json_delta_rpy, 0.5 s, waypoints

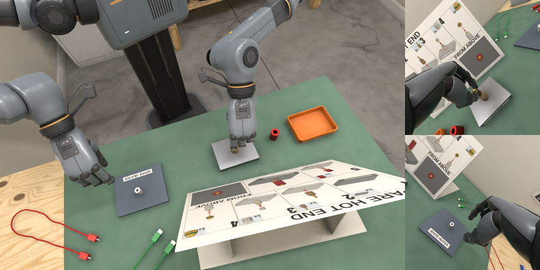R 482 -301 148, 5 -1 -100, 100 -8 5, 20, tips 17 21 124, 26 71 125, 6 44 75, -13 40 67. L 562 26 87, 3 -3 -100, -89 45 -4, 0, tips 16 -35 122, 24 -58 125, 6 -45 64, -13 -42 57. Base. Camera 782 -133 653, -45 14 -88, 50 86 -11

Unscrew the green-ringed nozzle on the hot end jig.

{"right": {"position": {"x": -0.2, "y": 0.0, "z": 0.1}, "thumb": {"thumb_x": -0.1, "thumb_y": 0.1, "thumb_z": 0.0}, "index": {"index_x": 0.0, "index_y": -0.6, "index_z": 0.3}, "middle": {"middle_x": 0.0, "middle_y": 0.3, "middle_z": 0.0}, "ring": {"ring_x": 0.0, "ring_y": 0.0, "ring_z": 0.1}}, "left": {"position": {"x": -2.7, "y": 0.4, "z": -0.1}, "rotation": {"roll": 0.5, "pitch": -0.7, "yaw": 49.9}, "thumb": {"thumb_x": 2.8, "thumb_y": -10.6, "thumb_z": -3.5}, "index": {"index_x": -1.0, "index_y": 11.6, "index_z": -5.5}, "middle": {"middle_x": 0.0, "middle_y": -0.2, "middle_z": -0.4}, "ring": {"ring_x": 0.2, "ring_y": 0.6, "ring_z": 0.3}}, "base": {"forward": -0.1, "left": 0.0, "turn_left": 0.0}}
